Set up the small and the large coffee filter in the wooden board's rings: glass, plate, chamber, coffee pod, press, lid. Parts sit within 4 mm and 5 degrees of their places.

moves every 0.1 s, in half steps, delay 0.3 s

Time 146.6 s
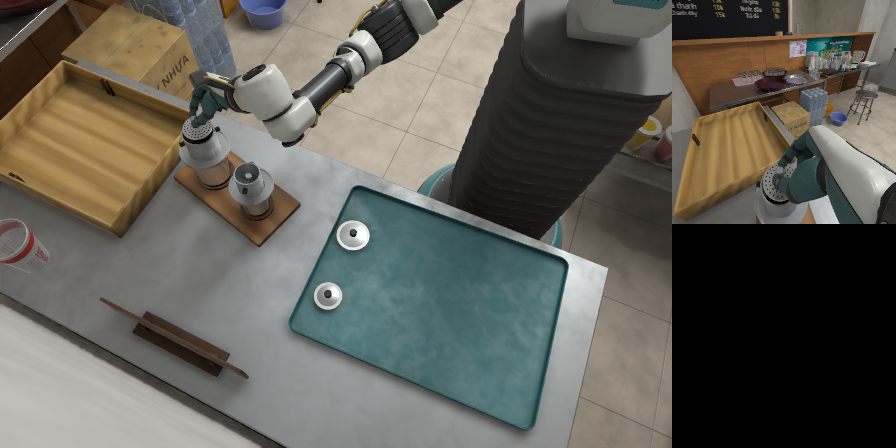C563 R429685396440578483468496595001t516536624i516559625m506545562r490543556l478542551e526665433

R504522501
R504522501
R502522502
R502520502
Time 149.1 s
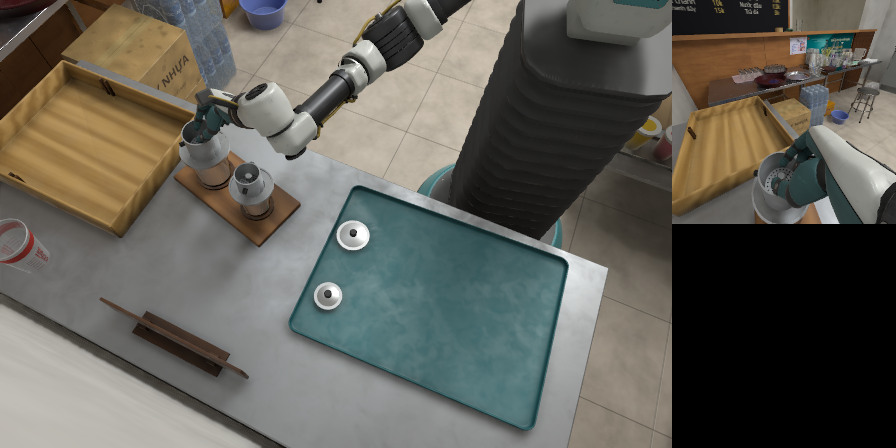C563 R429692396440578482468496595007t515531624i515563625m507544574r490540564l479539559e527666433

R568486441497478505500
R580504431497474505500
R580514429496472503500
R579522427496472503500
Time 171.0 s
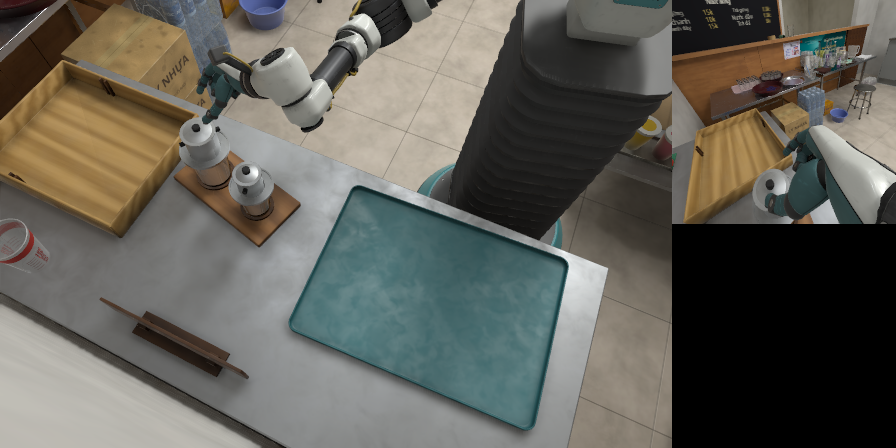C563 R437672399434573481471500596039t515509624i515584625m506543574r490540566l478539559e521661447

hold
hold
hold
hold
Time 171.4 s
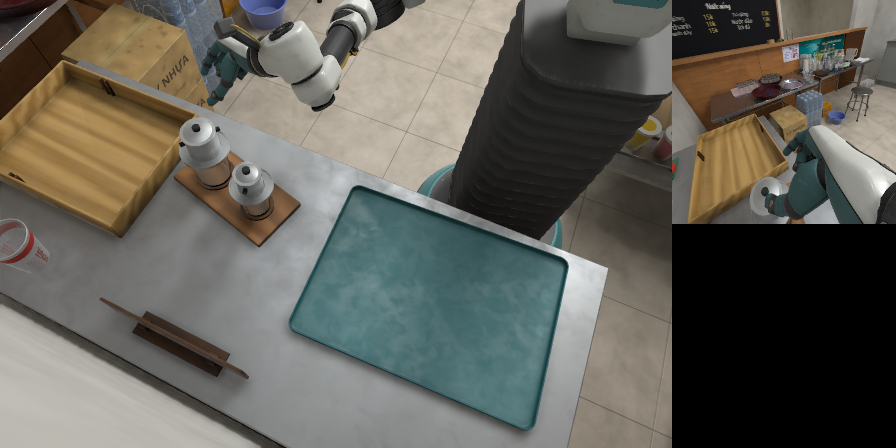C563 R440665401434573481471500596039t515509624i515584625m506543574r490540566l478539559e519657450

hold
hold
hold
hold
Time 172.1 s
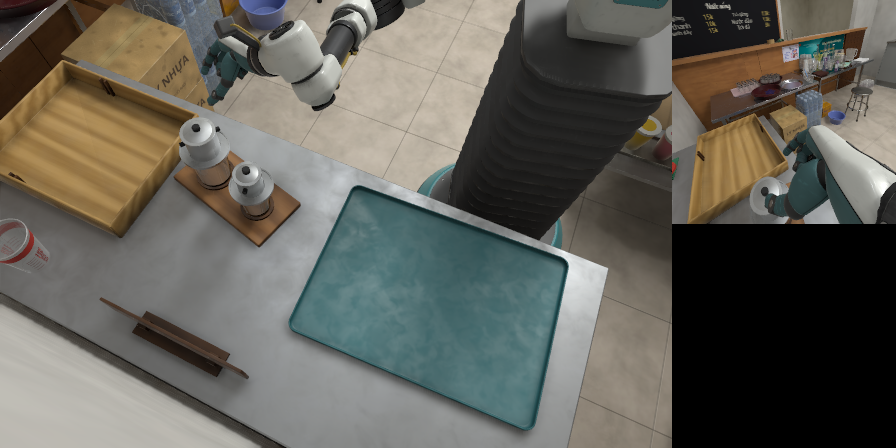C563 R440665400434573481471500596039t515509624i515584625m506543574r490540566l478539559e519657450

done
